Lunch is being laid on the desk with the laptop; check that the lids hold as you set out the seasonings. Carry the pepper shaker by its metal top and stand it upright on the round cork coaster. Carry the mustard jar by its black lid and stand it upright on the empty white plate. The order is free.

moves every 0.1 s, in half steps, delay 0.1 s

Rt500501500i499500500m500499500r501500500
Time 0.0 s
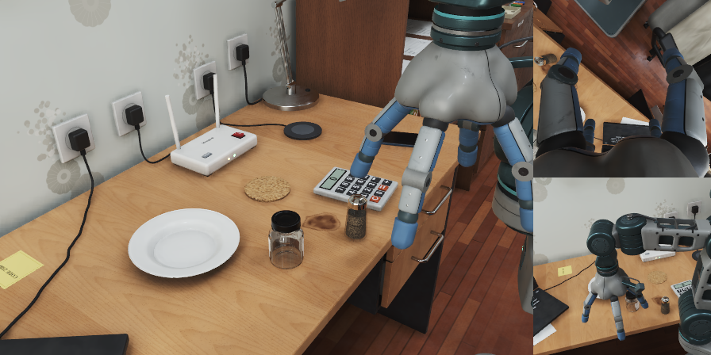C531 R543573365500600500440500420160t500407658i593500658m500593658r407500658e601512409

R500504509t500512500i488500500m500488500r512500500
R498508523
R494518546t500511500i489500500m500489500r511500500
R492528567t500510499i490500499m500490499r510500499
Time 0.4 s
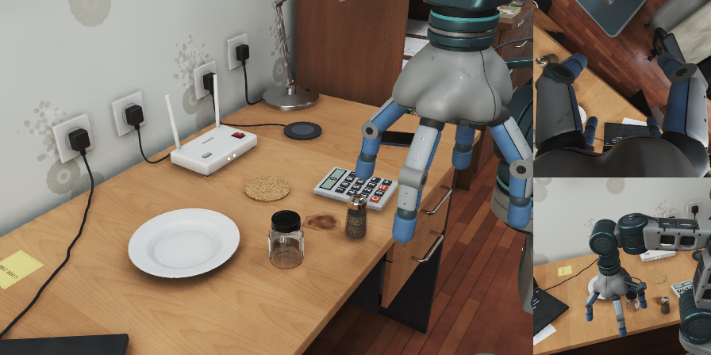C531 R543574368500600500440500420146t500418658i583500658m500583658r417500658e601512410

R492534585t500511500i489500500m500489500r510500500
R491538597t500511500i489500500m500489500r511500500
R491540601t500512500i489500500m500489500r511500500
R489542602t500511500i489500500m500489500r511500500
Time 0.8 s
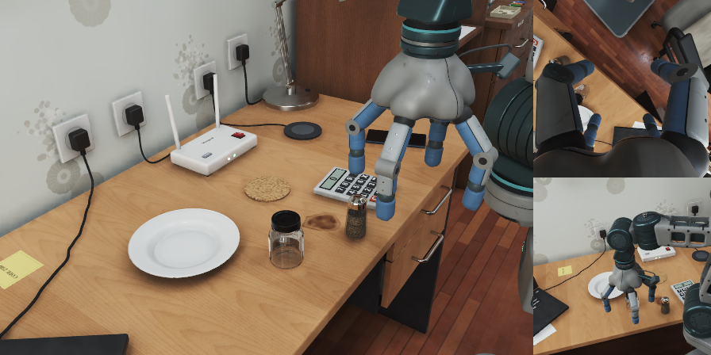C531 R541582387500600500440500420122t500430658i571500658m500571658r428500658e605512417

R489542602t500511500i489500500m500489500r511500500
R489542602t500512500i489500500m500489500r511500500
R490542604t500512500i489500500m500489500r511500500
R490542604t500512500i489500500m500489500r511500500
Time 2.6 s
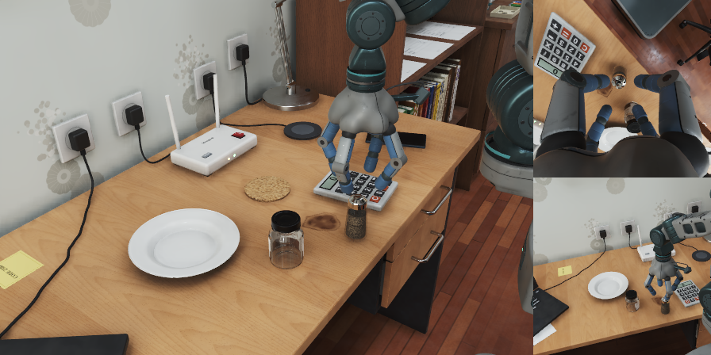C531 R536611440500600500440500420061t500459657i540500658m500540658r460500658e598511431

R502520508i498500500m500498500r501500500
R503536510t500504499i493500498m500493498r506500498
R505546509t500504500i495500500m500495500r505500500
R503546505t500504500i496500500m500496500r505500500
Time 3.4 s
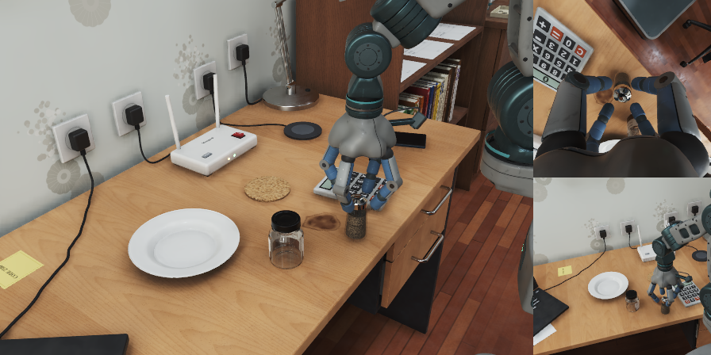C531 R537624442500600500440500420048t500466657i533500657m500533657r467500657e589511433

Rt500506498i491500497m500491497r509500497
R500500500t500502499i496500499m500496499r503500499
Rt500505499i491500498m500491497r508500498
Rt500507502i494500502m500499502r505500502
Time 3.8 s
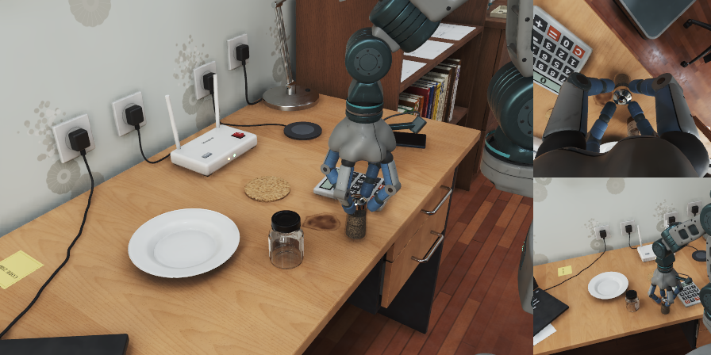C531 R537625442500600500440500420037t500471656i527500656m500527656r472500656e589511433

Rt500508502i499500502m500499502r506500502
Rt500498500i499500500m500499500r499500500
Rt500502496i490500494m500489495r508500495
Rt500507494i481500489m500481490r516500490
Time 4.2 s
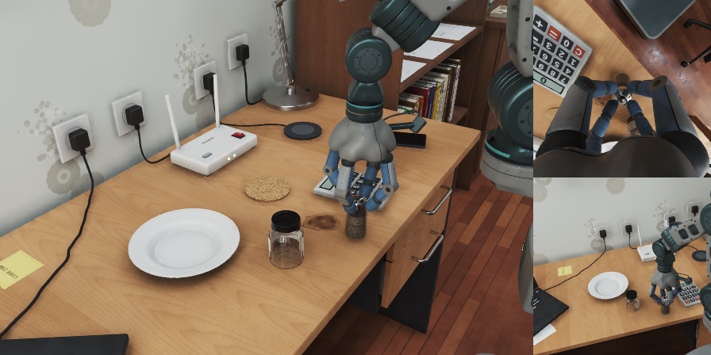C531 R537625442500600500440500420031t500475658i525500658m500526657r475500658e589511433

R500496500t500505497i488500494m500488494r511500494
R500490500m500490495
R500482500
R500476500r510500496
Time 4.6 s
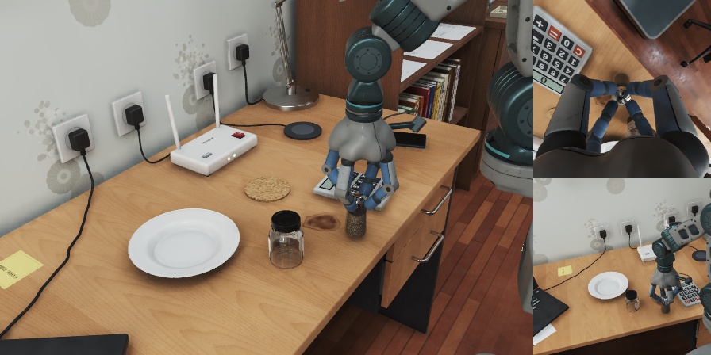C531 R537624442500600500440500420029t500475655i523500656m500523656r476500655e591511433

R500472500
R500476500t500505498i487500494m500488494r512500495
R500484500t500507497i485500493m500486493r514500493
Rt500508496i483500491m500483491r517500492
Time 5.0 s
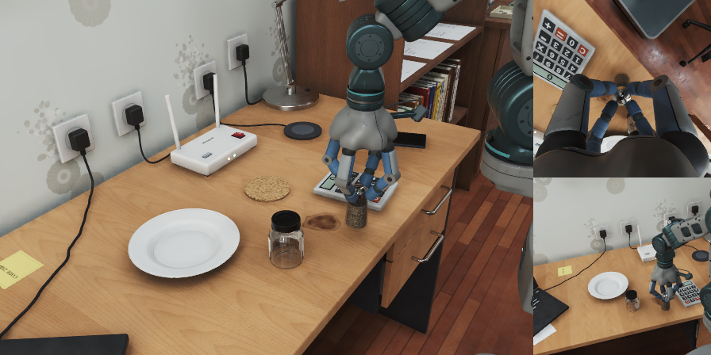C531 R537619441500600500440500420029t500475655i523500656m500523655r476500655e594511432

Rm500484492
Rr516500492
Rt500507497
hold
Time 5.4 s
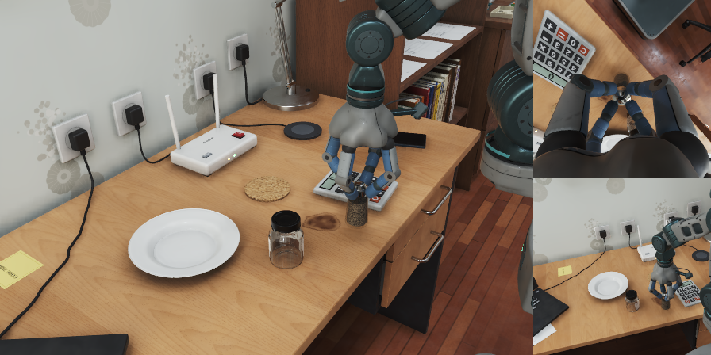C531 R537619442500600500440500420028t500476654i523500655m500523655r476500655e594511432

hold
R495488507
R486476516
R466474535
R447482554
R430492569
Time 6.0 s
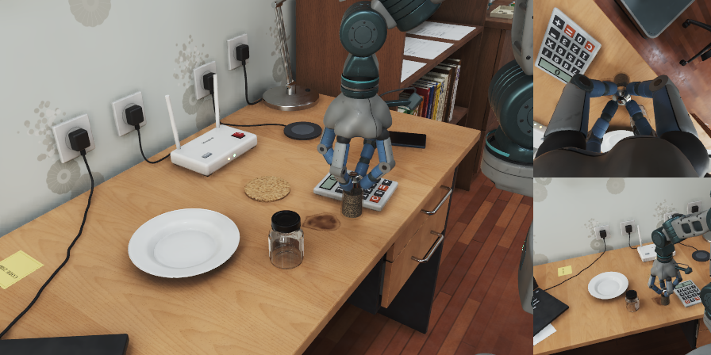C531 R532614447500600500440500420028t500476654i523500655m500523655r476500655e590511435

R423498577
R420500581
R420500581
R420500581
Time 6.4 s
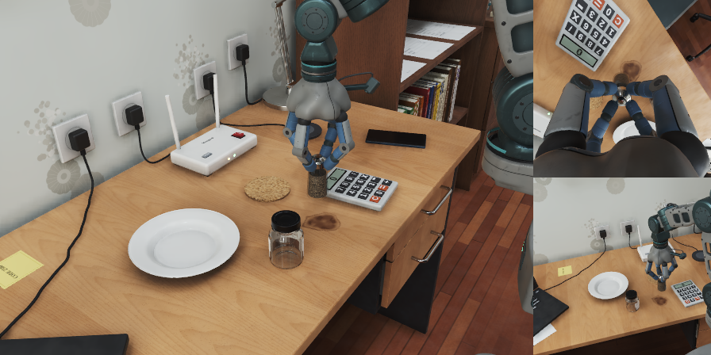C531 R518614461501600499440500420028t500476654i523500655m500523655r476500655e578515441

R422502580
R427514573
R436528564
R456538542
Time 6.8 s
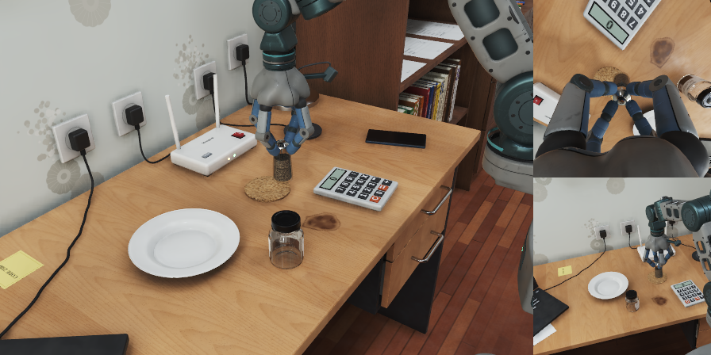C531 R502615478501600499440500420028t500476654i523500655m500523655r476500655e563525451

R477540521
R492532506
R496520502
R500510500
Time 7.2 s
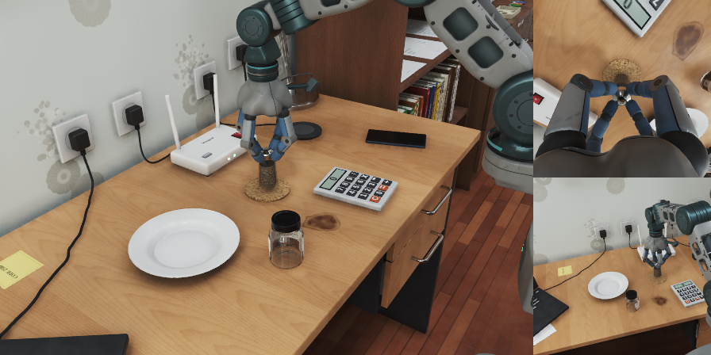C531 R496623484501600500440500420028t500476654i523500655m500523655r476500655e556532455

hold
hold
hold
hold
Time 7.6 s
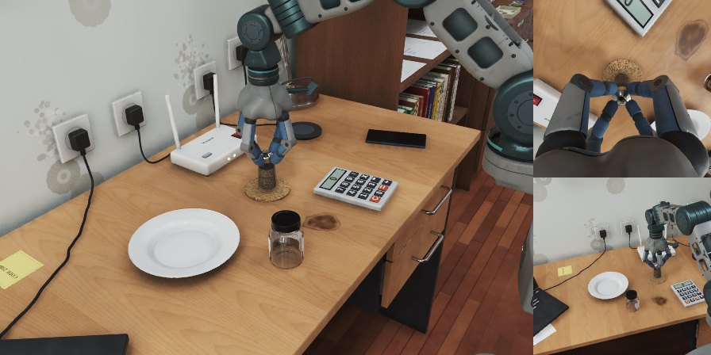C531 R496624484500600500440500420029t500475655i524500656m500523655r476500656e556532455

Rt500503499i491500496m500491496r508500497
Rt500500499i499500500m500499500r500500501
Rt500498500i502500500m500502500r498500500
Rm500502500
Rr499500499
hold
R500492500t500485502i515500501m500515501r486500501
R499478498t500476502i520500502m500520502r482500502
R499456494t500481502r483500502
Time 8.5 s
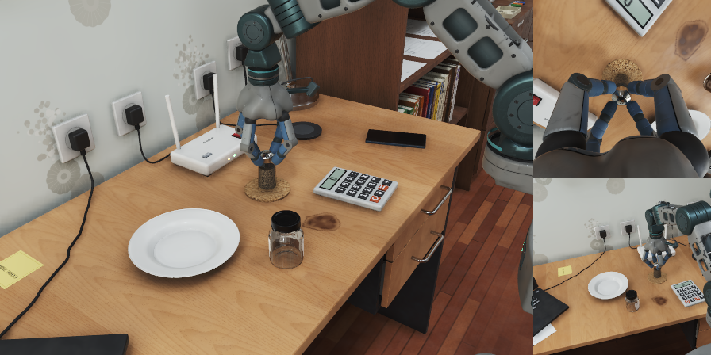C531 R496623484500600500440500420045t500466656i531500656m500531656r468500656e557531455

R501434484t500492501i511500501m500511501r489500501
R505432462i505500500
R510446432m500503500
R513468410t500501500
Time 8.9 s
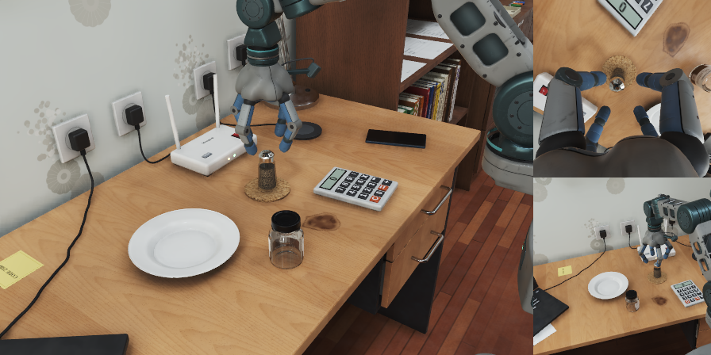C531 R496611478500600500440500420073t500453657i546500658m500545658r455500657e561525449

R514488399
R514502396
R514508396
R515508398
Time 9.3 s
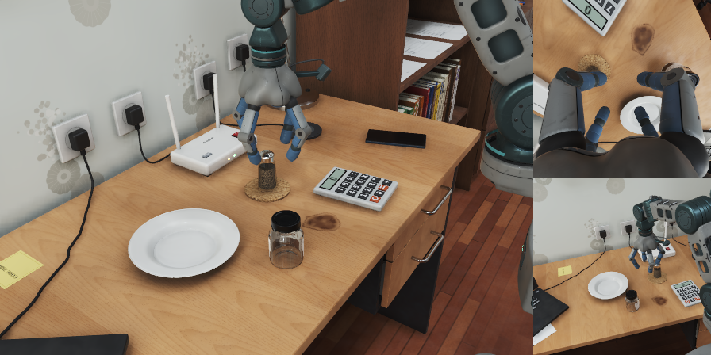C531 R499609457500600500440500420074t500453657i546500657m500546657r454500657e566519438

R515506398
R514504401
R513506406
R512506422
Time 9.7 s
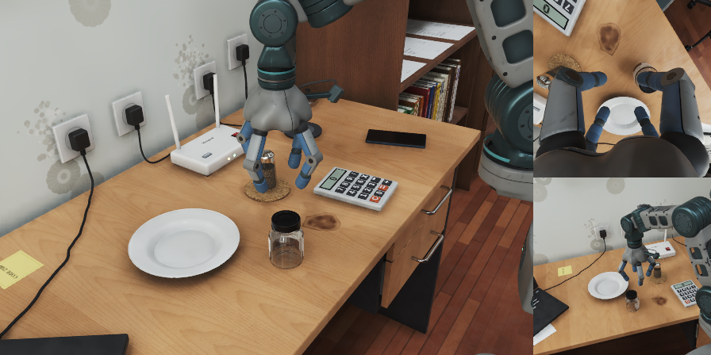C531 R502610436500600500440500420074t500454657i546500657m500546657r454500657e569517429

R509504444
R506500468
hold
R499500498
